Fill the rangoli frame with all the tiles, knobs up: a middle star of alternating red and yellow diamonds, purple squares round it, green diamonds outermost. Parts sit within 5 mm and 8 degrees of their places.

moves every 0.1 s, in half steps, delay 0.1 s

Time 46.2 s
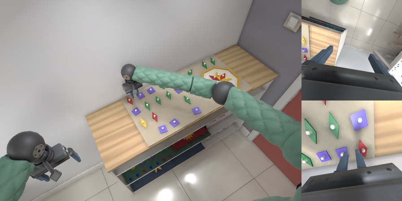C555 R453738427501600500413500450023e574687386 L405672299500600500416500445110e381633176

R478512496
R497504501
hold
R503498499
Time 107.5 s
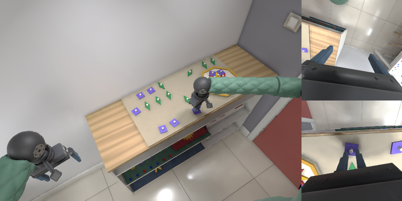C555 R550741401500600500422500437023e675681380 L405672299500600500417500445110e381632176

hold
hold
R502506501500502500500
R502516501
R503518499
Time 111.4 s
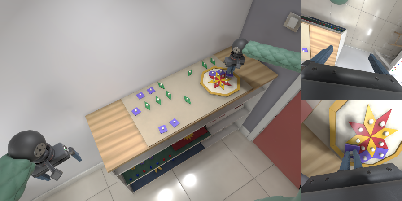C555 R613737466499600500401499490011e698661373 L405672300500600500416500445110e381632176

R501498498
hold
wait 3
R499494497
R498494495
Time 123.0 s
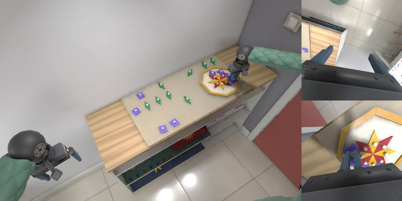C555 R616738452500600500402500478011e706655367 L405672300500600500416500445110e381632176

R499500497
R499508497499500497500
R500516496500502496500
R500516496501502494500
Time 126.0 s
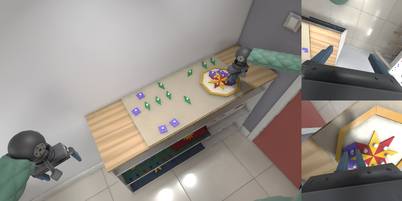C555 R615739452500600500402500480023e706656367 L405672300500600500417500445110e381632176

R454472468
R427482450
R411490437
R401494430500502500500
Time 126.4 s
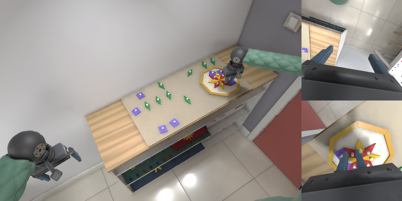C555 R603735444500600500402500480023e704658369 L405672300500600500417500445110e381632176

R398496427
R398498427e445544529
R396498426
R397496428
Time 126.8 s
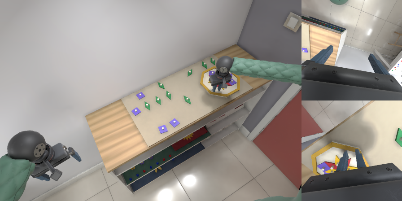C555 R577735426500600500402500480023e693668374 L405672300500600500416500445110e381632176

R398498427
R395496425
R395496427
R395498427e410550529
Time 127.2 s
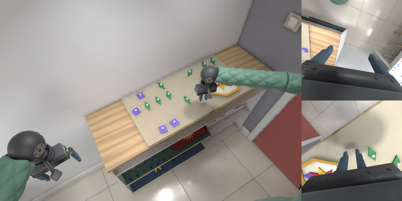C555 R557735412500600500402500480023e682677378 L405672300500600500416500445110e381632176

R396500426
R398500427
R400508427
R401516430
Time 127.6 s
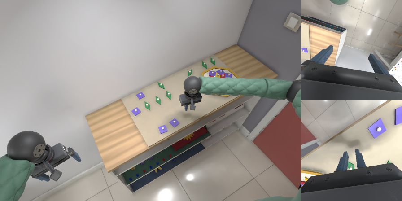C555 R531736394500600500402500480023e657690384 L405672299500600500416500445110e381632176

R414520439499502502500
R436520454e428532502
R462518470
R486510488
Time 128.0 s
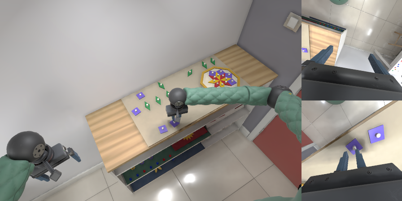C555 R516740384500600500402500481023e644697384 L405672299500600500416500445110e381632176

hold
hold
hold
hold
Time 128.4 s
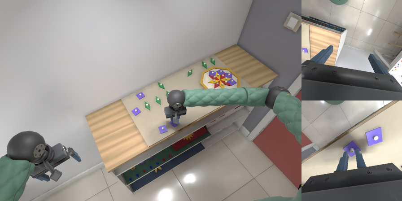C555 R516741383500600500402500481023e642698384 L405672299500600500416500445110e381632176

R501508498
R502518496501500498500
R504518497
R503512499
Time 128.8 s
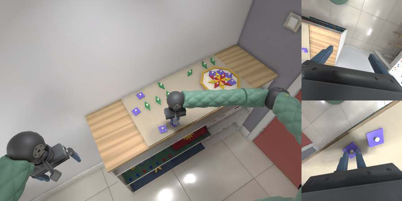C555 R515744382501600500402501481023e641699383 L405672299500600500417500445110e381632176

R502506501
R503504499
R503500499
hold
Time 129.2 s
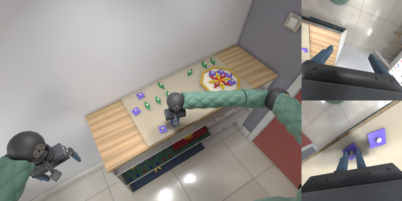C555 R515746382501600500402501481023e641700383 L405672299500600500416500445110e381632176

hold
hold
R503498499500500500477
hold
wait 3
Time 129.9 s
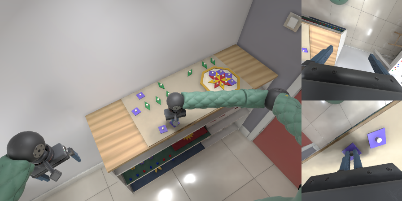C555 R515746382501600500402501481011e641700383 L405672299500600500417500445110e381632176

hold
R503486499
R503466499
R507454504
R514454507500498500500
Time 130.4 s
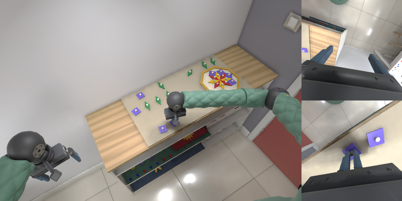C555 R515741383500600500402501481011e641698384 L405672299500600500416500445110e381632176

R535460520500492500500
R563470539500488500500
R589482554499484502500e580454500
R602492560499480502500e592450495
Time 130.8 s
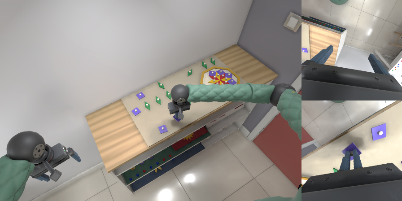C555 R523734388501600500403501476011e649693385 L405672299500600500416500445110e381632176

R610496566500478500500e593452488
R610500566500478500500e586452485
R606498565500480500500
R607498567500480500500
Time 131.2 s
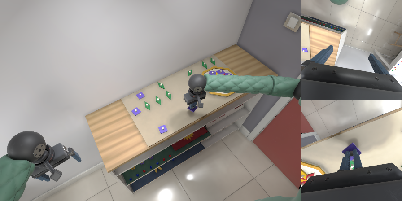C555 R549734404500600500409500459011e676678381 L405672299500600500417500445110e381632176

R610498566500480500500
R612498567501478498500
R608498565500478500500
R608500565500480500500
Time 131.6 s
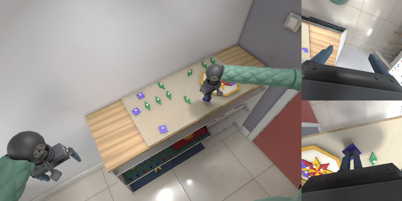C555 R570734417500600500416500446011e689669376 L405672299500600500417500445110e381632176

R608502565500480500500
R606504565500480500500e538460481
R599506561503480499500
R581508547503484499500
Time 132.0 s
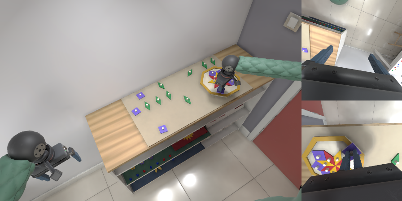C555 R593735432500600499425499434011e702658370 L405672300500600500417500445110e381632176

R557508533500488500500
R528504516
R511502505
hold
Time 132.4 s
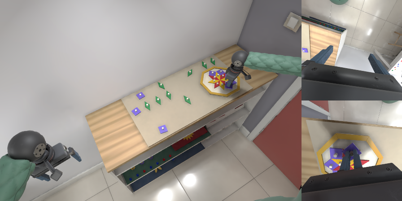C555 R606737441499600499432499427011e706654367 L405672300500600500417500445110e381632176

hold
hold
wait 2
R498496495
hold
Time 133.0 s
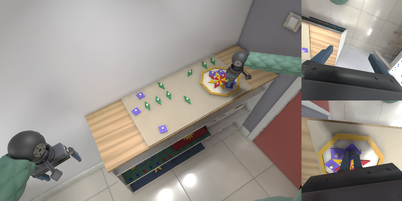C555 R607738441500600500432500427011e706654367 L405672300500600500416500445110e381632176

hold
R499496497
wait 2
R502506496498500499500
R502516496497500496500
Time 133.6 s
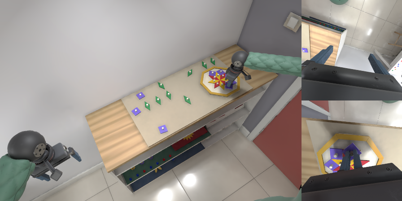C555 R606737440500600500432500427011e706654367 L405672300500600500416500445110e381632176

R500518496497500496500
R499514497496500498500
R498508499496500498500
R500502500
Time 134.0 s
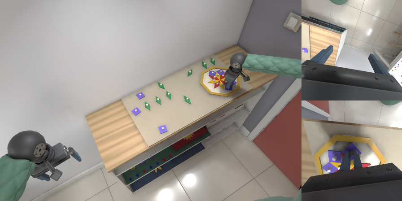C555 R606742440502600497432499427011e705657368 L405672300500600500416500445110e381632176

R500498500502500501500
R500496500505500503500
R500498500505500503500
R501502498505500503500
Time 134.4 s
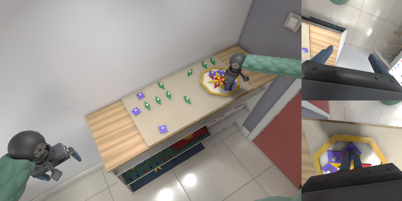C555 R606742441501600498432499427011e705657368 L405672300500600500416500445110e381632176

R499502497
R499502497
hold
hold
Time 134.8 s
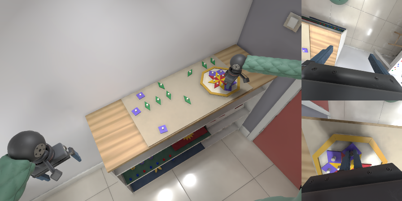C555 R606743441500600500432500427011e705657368 L405672300500600500417500445110e381632176

R501496498
hold
hold
hold
R499496497500500500512
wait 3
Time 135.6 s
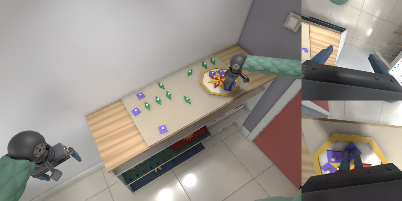C555 R606743441500600500432500427022e705657368 L405672300500600500416500445110e381632176

R502492496
R502480496
R500468496
R491464491
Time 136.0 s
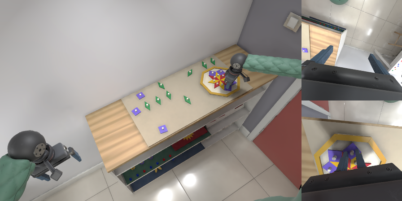C555 R606741440500600500432500427023e705656368 L405672300500600500416500445110e381632176

R473468482500502500500
R447476467500504500500
R423484453500506500500
R407492440500506500500
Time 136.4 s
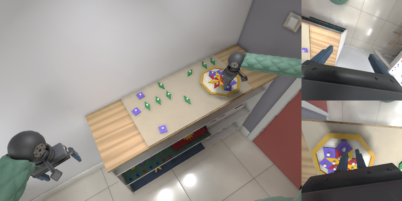C555 R598735435500600500430500428023e704656369 L405672299500600500417500445110e381632176

R400496436500506500500
R400496436500508500500
R403496435500508500500e435548532
R399496434500508500500e428550533
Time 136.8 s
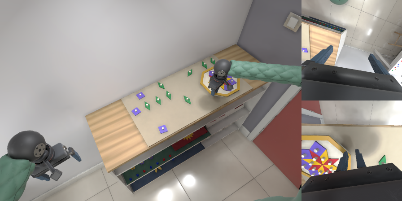C555 R576735422500600500426500433023e694666374 L405672300500600500416500445110e381632176

R400496436500508500500e424552531
R400498436500508500500
R398498435499506502500
R402498437499506502500
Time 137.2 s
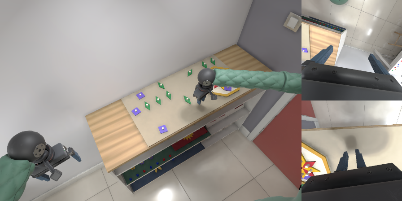C555 R553734407500600500422500437023e679676380 L405672299500600500416500445110e381632176

R402498437500508500500
R402498437500508500500
R402498437500508500500e397544518
R402498437502506501500e394540514
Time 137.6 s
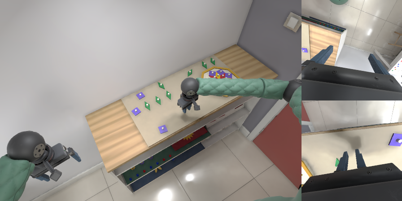C555 R531735394500600500419500442023e659688384 L405672299500600500416500445110e381632176

R401502435501506503500e389544507
R402510437499508502500e390544501
R411516442500508500500e395540495
R424520451500506500500e411534491
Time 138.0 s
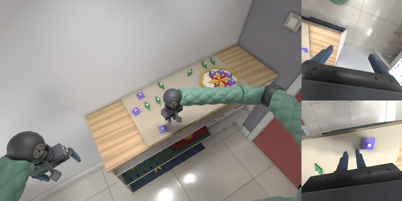C555 R506737378500600500415500447023e631698385 L405672299500600500416500445110e381632176

R445522461
R472516479499502502500
R490508493
hold
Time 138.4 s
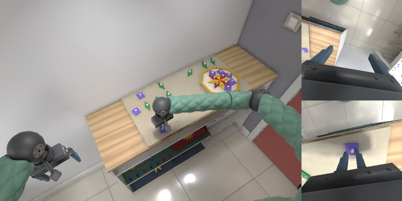C555 R498741373500600500414500449023e623702384 L405672299500600500416500445110e381632176

R503498499
hold
hold
hold
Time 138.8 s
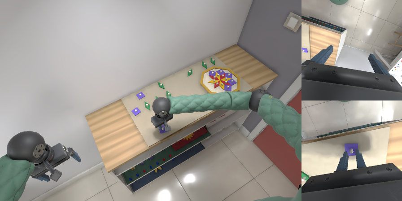C555 R497741373500600500414500449023e622703384 L405672299500600500417500445110e381632176

hold
R506498501
hold
hold
hold
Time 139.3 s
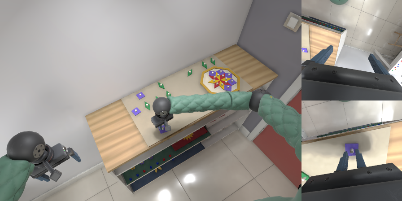C555 R498741373500600500414500449023e623702384 L405672299500600500417500445110e381632176

R502506501
R502516501503500499500
R503518499
R503512499
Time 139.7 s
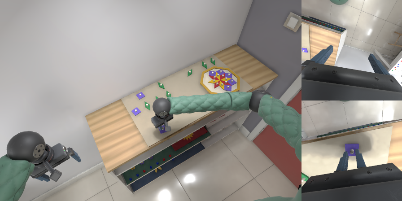C555 R498744373500600501414501449023e623703383 L405672299500600500417500445110e381632176

R503508499
hold
hold
R503498499
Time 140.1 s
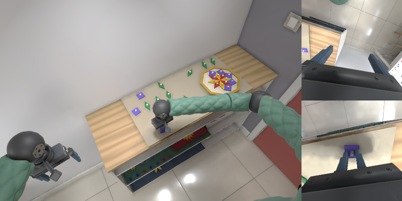C555 R498746373500600501414501449023e623704383 L405672299500600500416500445110e381632176

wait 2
R503498499499500502477
hold
R503496499500500500500
hold
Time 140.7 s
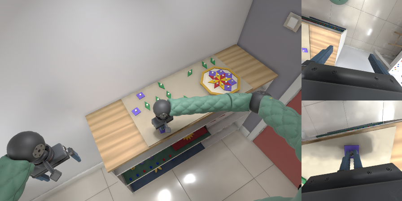C555 R498746373500600500414500449011e624704383 L405672299500600500417500445110e381632176

R503494499
R503478499
R504460500
R509452504
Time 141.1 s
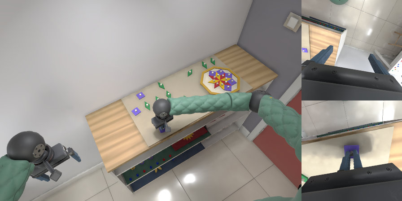C555 R498743373500600500414500449011e623703383 L405672299500600500416500445110e381632176

R521454513
R546466530500498500500
R571478547500496500500
R588488557498494499500e580466509
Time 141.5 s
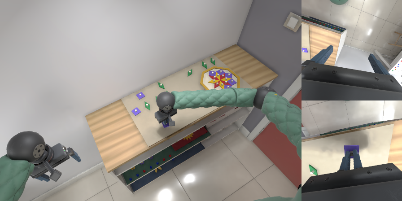C555 R507734380500600501415500447011e632698386 L405672299500600500416500445110e381632176

R596494564498494499500e587462505
R601498566500496500500e590464498
R601500566500496500500e589464493
R598498567500494500500
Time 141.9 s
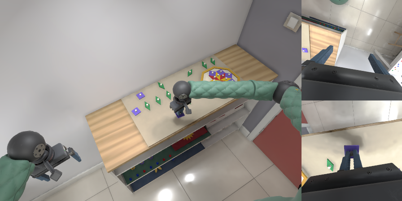C555 R526734392500600500417500444011e649691386 L405672299500600500416500445110e381632176

R597496566500494500500
R599498565500494500500
R599498565500494500500
R602498569
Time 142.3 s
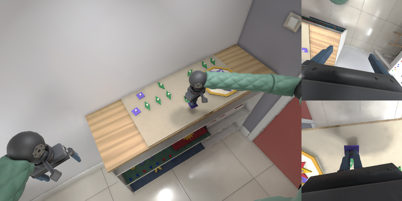C555 R547734407500600500420500440011e669682383 L405672299500600500417500445110e381632176

R599498565500496500500
R599500565500494500500e555458483
R600500568500494500500e553456484
R597502566502494501500
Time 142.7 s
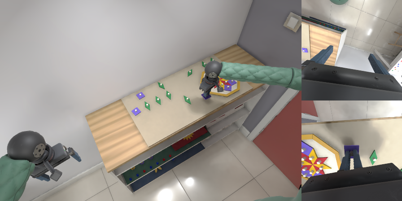C555 R569734423500600500422500437011e685672378 L405672299500600500416500445110e381632176

R592506562
R584508556501496498500
R566508542501496498500
R539506524
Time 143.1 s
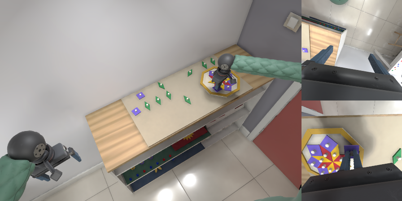C555 R590737437500600500425500434011e697663373 L405672300500600500417500445110e381632176

R515502510
R504500502
R501498498
hold
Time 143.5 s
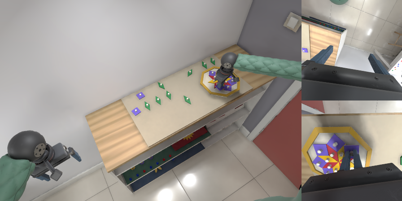C555 R592738439500600500425500434011e698663372 L405672300500600500416500445110e381632176

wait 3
R499496497
hold
R499496497
hold
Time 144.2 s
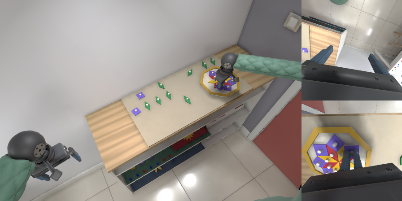C555 R591737439500600500425500434011e698663372 L405672300500600500416500445110e381632176

R499496497499498502500
R499498497
R500508496497500501500
R501516494495500502500
R500518496495500502500
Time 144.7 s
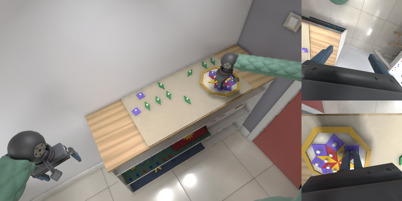C555 R591738438499600499425499434011e698663372 L405672300500600500416500445110e381632176

R499516497495500502500
R501508498
R502502501
R502498501503500499500
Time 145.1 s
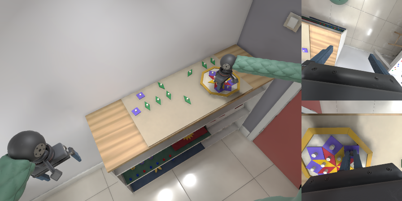C555 R591742438498600495425495434011e697665372 L405672300500600500416500445110e381632176

R502498501505498498500
R502500501507500499500
R501502498505500498500
R500502496503500499500
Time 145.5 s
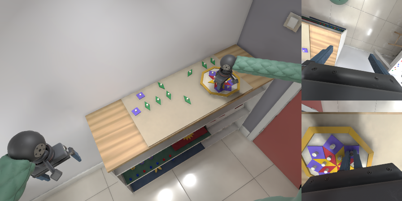C555 R591743439499600498425498434011e697665372 L405672300500600500416500445110e381632176

R499500497
R501500498
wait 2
R501500498500500500512
hold
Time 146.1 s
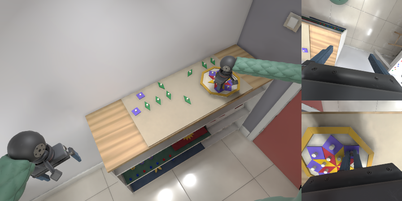C555 R591743439499600500425499434011e697665372 L405672299500600500417500445110e381632176

hold
hold
R501488498
R501472498
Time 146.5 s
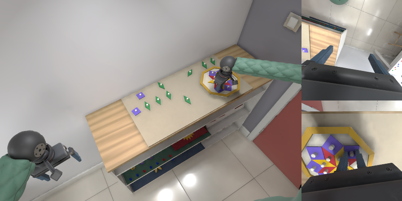C555 R591744439499600500425499434023e697665372 L405672300500600500416500445110e381632176

R497464496
R487464494
R463470488
R428478482
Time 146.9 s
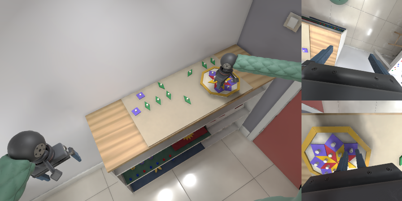C555 R590738438499600500425499433023e697663372 L405672299500600500417500445110e381632176

R399486474e425544538
R386494469e411546543
R377496468
R376496467500498500500
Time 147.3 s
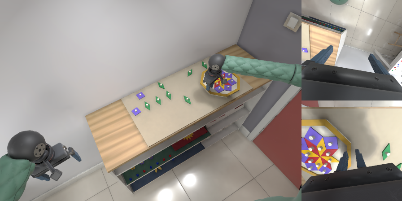C555 R570735434499600500425499434023e684671379 L405672300500600500417500445110e381632176

R374494466
R376496467
R376498467
R373498468e377534528
